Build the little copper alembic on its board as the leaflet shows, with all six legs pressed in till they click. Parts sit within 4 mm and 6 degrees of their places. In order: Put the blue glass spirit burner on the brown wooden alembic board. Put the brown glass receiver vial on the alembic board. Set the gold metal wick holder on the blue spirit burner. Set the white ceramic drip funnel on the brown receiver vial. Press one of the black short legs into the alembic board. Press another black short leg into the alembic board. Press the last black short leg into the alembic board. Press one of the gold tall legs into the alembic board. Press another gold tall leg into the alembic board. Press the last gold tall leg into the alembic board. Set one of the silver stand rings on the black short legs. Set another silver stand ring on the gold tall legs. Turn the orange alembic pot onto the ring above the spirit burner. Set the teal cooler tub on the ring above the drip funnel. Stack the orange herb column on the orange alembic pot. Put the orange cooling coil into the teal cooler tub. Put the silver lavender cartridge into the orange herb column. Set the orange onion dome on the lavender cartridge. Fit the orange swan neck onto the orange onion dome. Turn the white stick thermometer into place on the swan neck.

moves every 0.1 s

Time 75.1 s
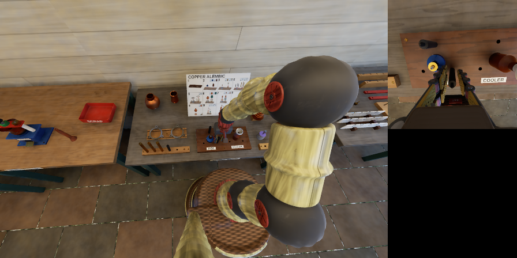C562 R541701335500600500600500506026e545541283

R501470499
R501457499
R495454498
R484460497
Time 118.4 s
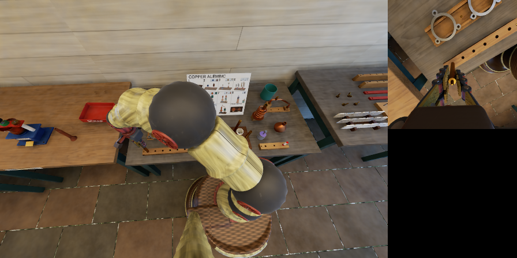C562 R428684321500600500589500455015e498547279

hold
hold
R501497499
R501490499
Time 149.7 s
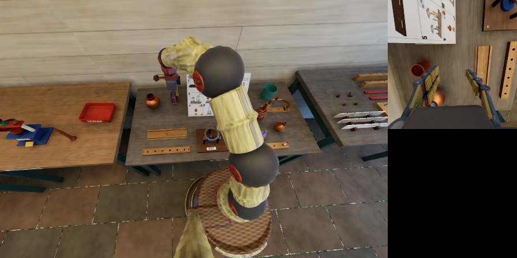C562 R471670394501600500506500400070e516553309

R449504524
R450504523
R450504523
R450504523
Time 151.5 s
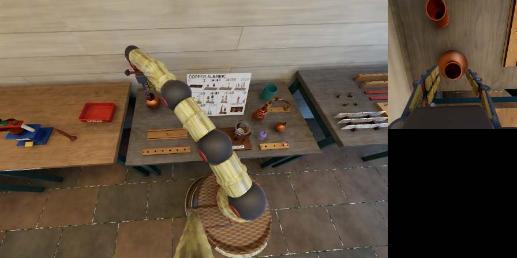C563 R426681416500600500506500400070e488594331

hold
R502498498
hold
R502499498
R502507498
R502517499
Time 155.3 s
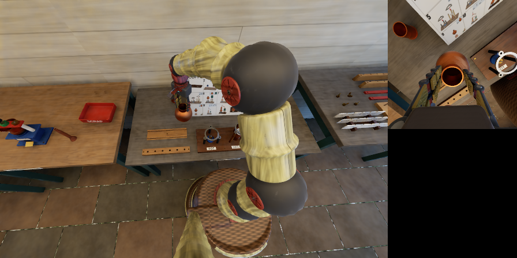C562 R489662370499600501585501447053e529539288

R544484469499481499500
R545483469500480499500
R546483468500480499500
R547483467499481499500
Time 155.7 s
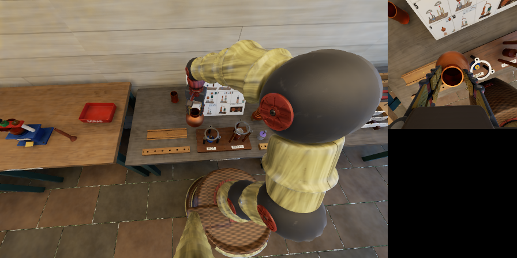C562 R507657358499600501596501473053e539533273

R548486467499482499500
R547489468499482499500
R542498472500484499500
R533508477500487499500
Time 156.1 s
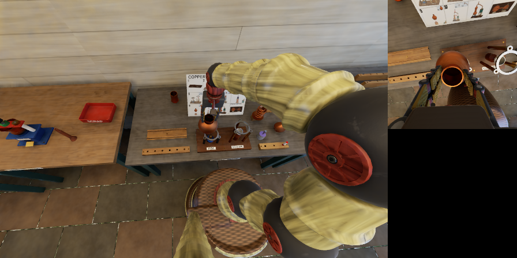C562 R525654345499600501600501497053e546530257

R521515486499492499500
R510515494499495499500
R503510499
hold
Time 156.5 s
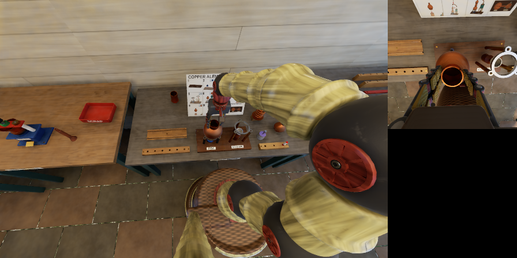C562 R530660341500600500600500506053e546531257

hold
hold
hold
R501499500
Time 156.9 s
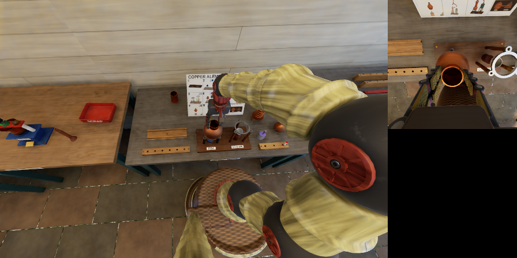C562 R530660341500600500600500506053e546531257

R501502501
R501503501
R502502500
R501501499
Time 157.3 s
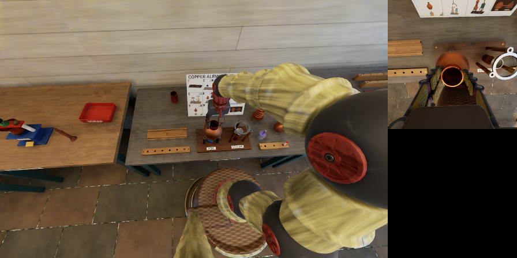C562 R530662342500600500600500506053e546531258

R501501498
R501502499
R501503500
R501503500
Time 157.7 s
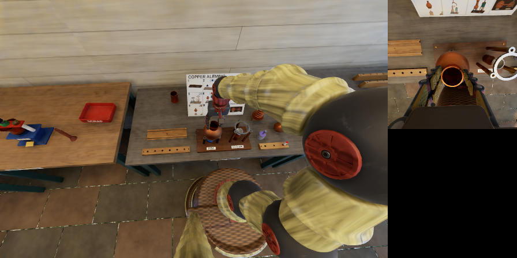C562 R530664342500600500600500506053e546531260

R501503499
R501503498
R501502498
R501500499
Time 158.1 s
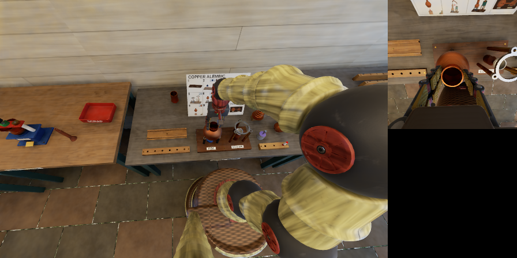C562 R530666341500600500600500506053e546532261

hold
hold
R501500499500500500514
hold
hold
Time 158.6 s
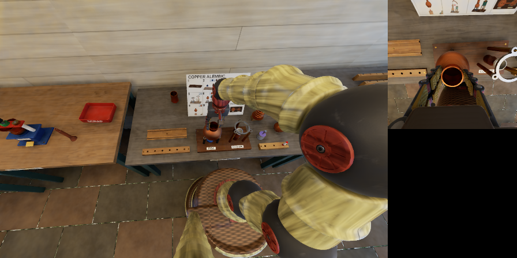C562 R530666342499600500600501506053e545532261

hold
hold
R501498499
R501498499
hold
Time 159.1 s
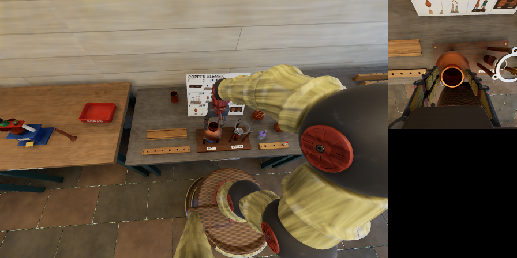C562 R530666342500600500600500506067e545532261

R501497499
R501490499
R501482499
R501474499
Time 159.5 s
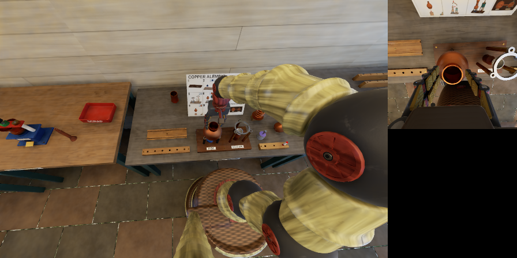C562 R530662341500600500600500506067e546531259

R501472499
R501475499
R502482499
R502490499
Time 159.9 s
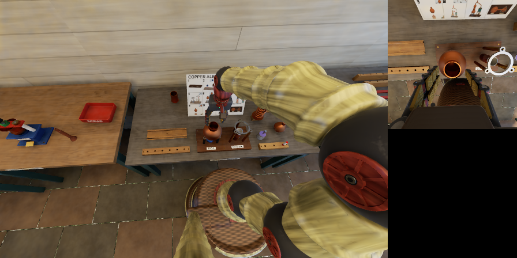C562 R530653342500600500600500506067e547530254

R501496499
hold
hold
hold
hold
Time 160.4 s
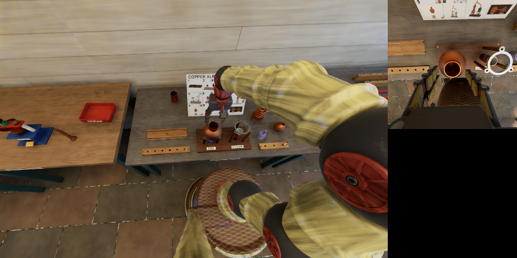C562 R530653342500600500600500506067e547530253

B500494500
B499481500
B498468500
B498464500
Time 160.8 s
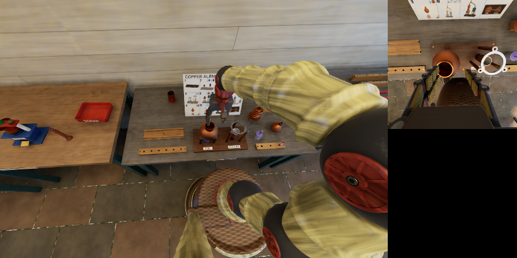C562 R531653341500600500600500506067e546529253

B499471500
B499485500
hold
hold
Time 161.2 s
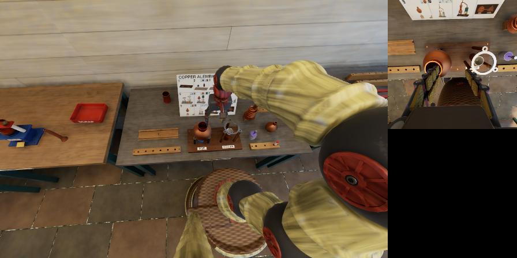C562 R529653342499600500600501506067e546530253

hold
hold
R505499501500500500539
R511501507
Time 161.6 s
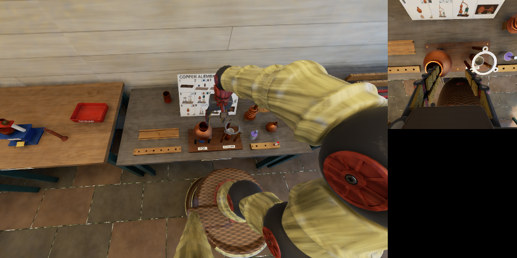C562 R530653342500600500600500506067e547530254

R519503516
R530506527
R538508534
R542509537
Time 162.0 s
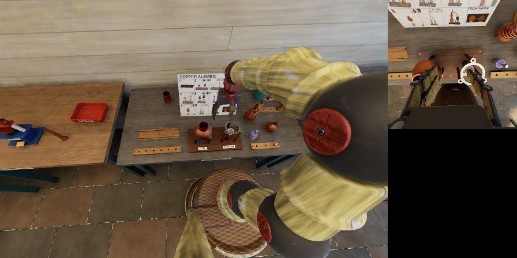C562 R543656354499600499600501506079e547531263

R543509537
R543509537
R543509537
R543509537
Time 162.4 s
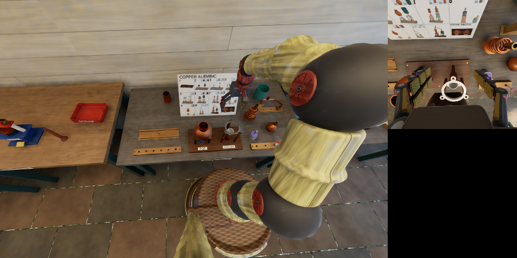C562 R560661369499600499600501506106e550534279

R543509537
R543509537
R542508537
R542508537
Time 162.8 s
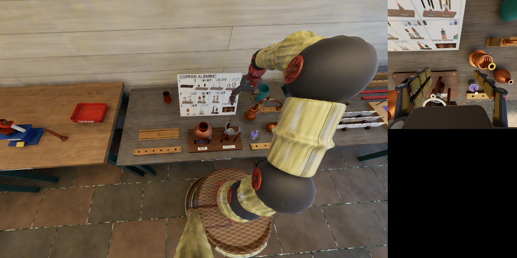C562 R577665384499600499600501506106e557540294

R542508538
R542509537
R542509538
R541509538
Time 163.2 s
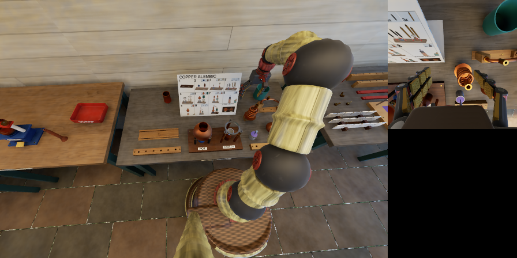C562 R594669399499600499600501506106e566549309

R541509538
R541508537
R541508537
R541508538
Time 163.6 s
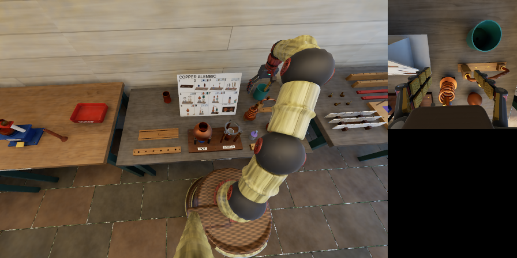C563 R611674414499600499600501506106e575562322

R540508538
R540509537
R539509537
R537512534
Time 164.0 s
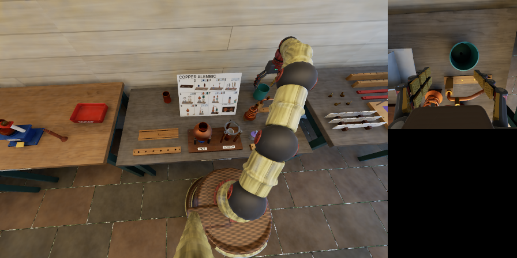C563 R628678429499600499600501506106e585580334

R531515529
R520517519
R510515510
R503508503
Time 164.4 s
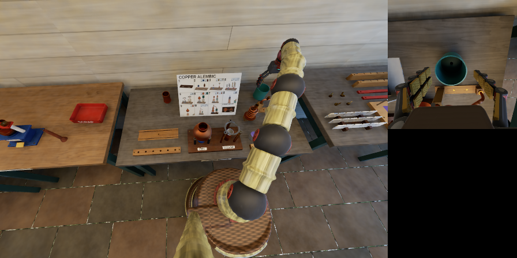C563 R636686436499600499600501506106e591598342

hold
hold
hold
hold
hold
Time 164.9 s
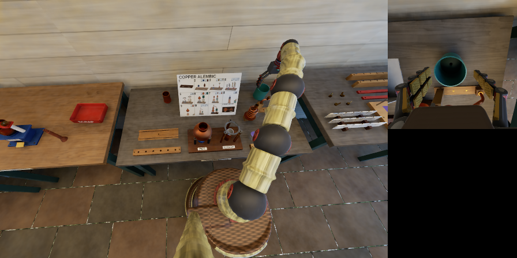C563 R636686436499600500600501506106e591599342

R497498498
R496498498
hold
hold
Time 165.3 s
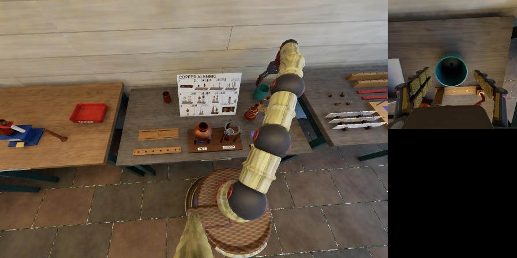C563 R635686436499600500600501506106e591598342

R498498498
hold
R498499499
R498507499
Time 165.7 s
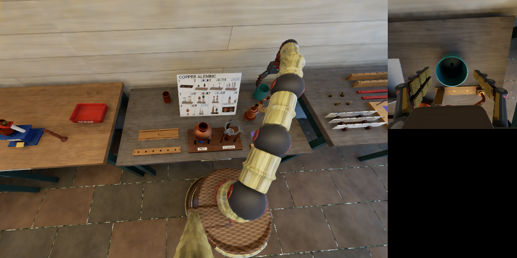C563 R635686437499600500600501506106e591598342

R498516499
R498523498
R498523498
R498519498
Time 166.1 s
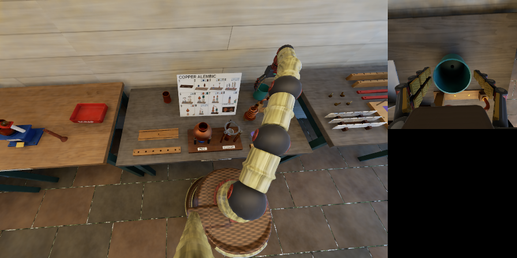C563 R635695436499600500600501506106e591602343

R499513499
R499506498
hold
hold
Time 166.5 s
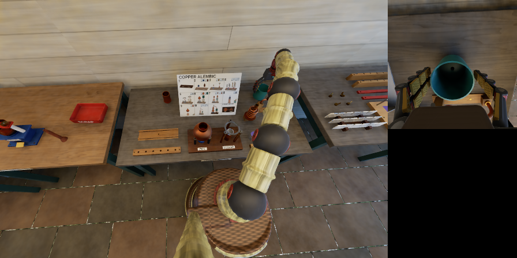C563 R635699436499600500600501506106e591603343

R499497498500500500479
hold
R499498499
hold
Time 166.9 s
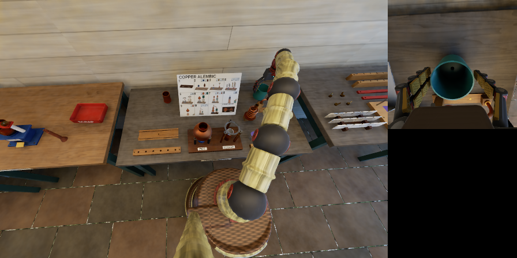C563 R635699436499600500600501506106e591604344

hold
hold
hold
hold
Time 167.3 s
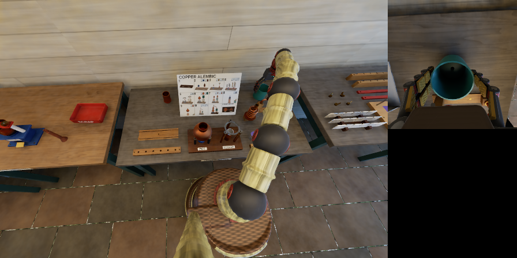C563 R635699437499600500600501506091e591604344

hold
R499498498500500500494
R499496498
R499487498
R499474498
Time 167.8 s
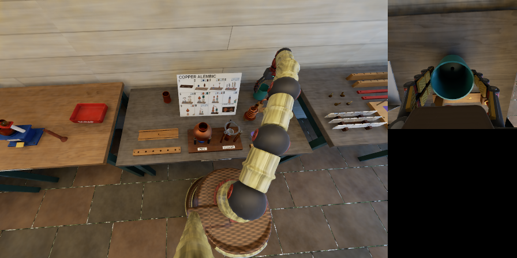C563 R634697436499600500600501506091e591603343

R499456498
R497445496
R495440493
R491441489
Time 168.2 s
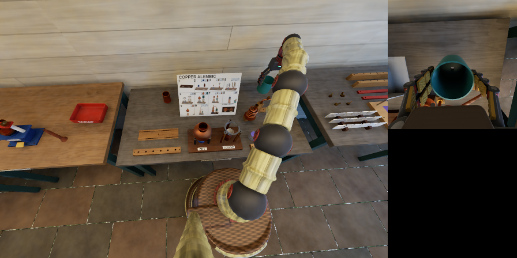C563 R633676435499600500600501506091e590593340

R486445482
R480449475
R474457466
R469465461500500500500
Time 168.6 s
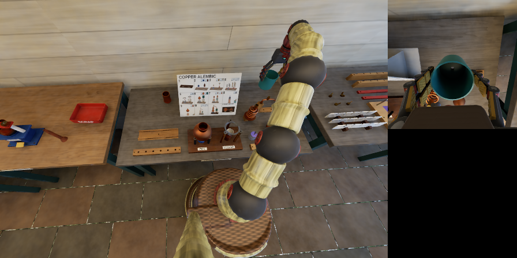C563 R625658424500600501600500506091e584573331

R466475458
R464481456
R464488455
R463491454
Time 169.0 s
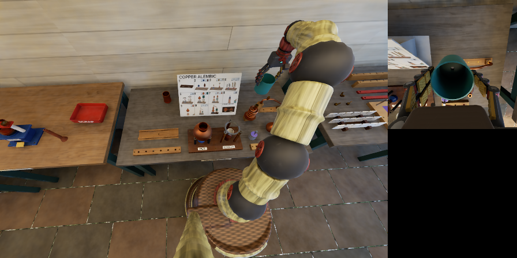C563 R611651407500600501600500506091e574554315

R463492453
R463492453
R463491454
R462492454
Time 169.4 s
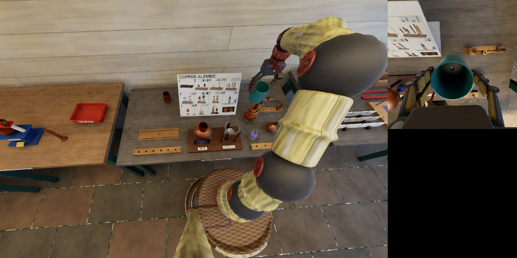C562 R598649391500600501600500506091e565542298

R463492454
R463492454
R463492454
R463492454
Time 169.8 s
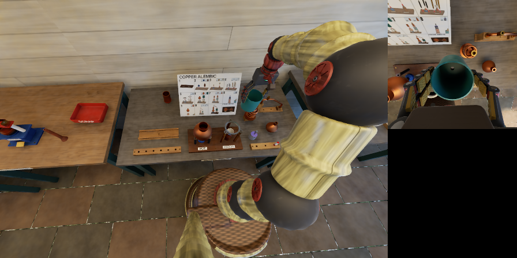C562 R581647371500600501600500506091e557534281

R463492454
R464493454
R464497455
R465501456
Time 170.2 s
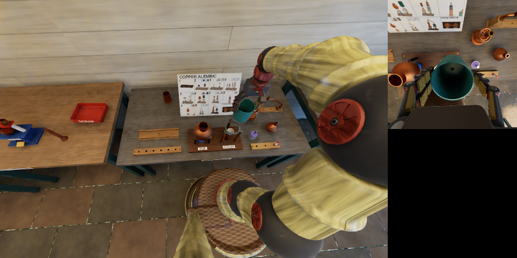C562 R569645355500600501600500506091e550530262

R471509463
R479516473
R489519486
R496516495
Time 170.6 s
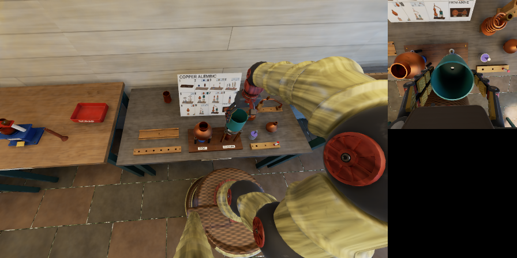C562 R559652344500600500600500506091e548530254

R500508498
R501502498
hold
hold
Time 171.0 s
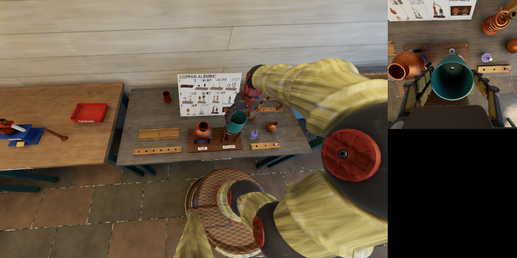C562 R559654344500600500600500506091e548530255

hold
R500498500
R501498500
R502498501
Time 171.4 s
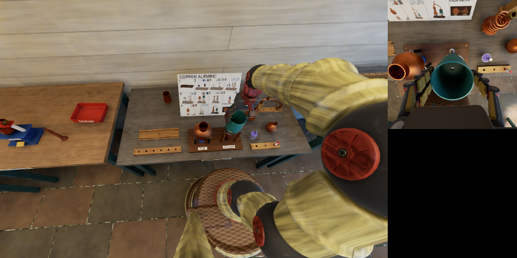C562 R559654344500600500600500506091e548530255

R502498500
hold
hold
R500499499
R501502499
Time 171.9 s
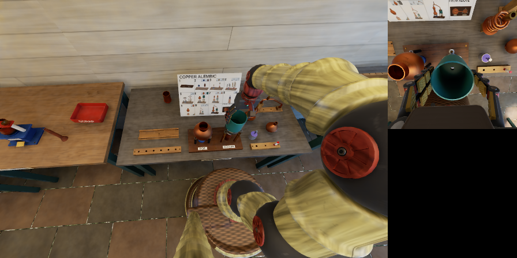C562 R559654344500600500600500506091e548530255

R501504499
R501503499
R500502499
R500501499
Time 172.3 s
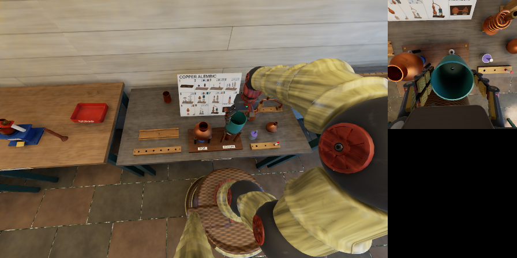C562 R559656344500600500600500506091e549530257

R501502499
R501502500
R501503499
R500504499
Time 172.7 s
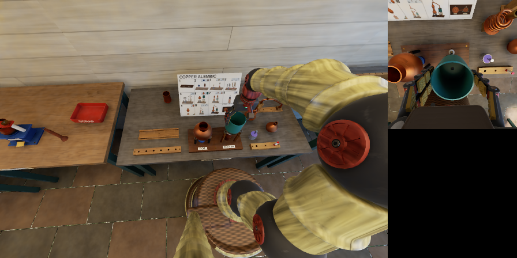C562 R559658344500600500600500506091e549531258

R500504499
R501504499
hold
hold
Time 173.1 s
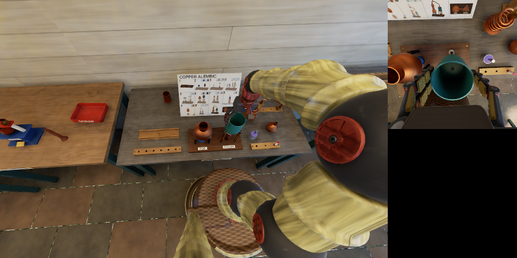C562 R559660344500600500600500506091e549531259

R500498499
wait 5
R501499499500500500514
hold
hold
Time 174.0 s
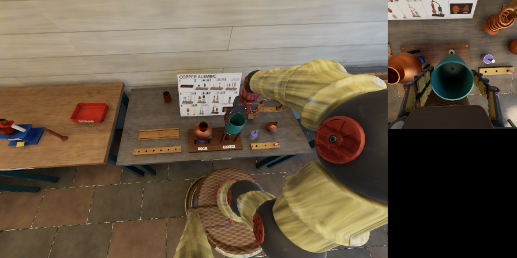C562 R559660344500600500600500506091e549531259

hold
hold
hold
hold
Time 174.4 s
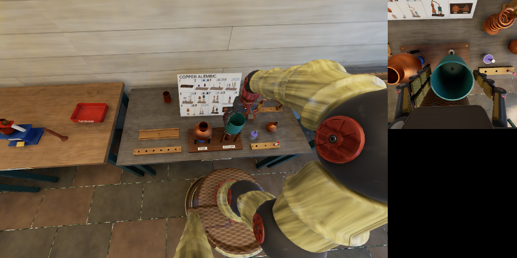C562 R559660344500600500600500506105e549531259

hold
R500493499
R500484499
R500472500500500500464
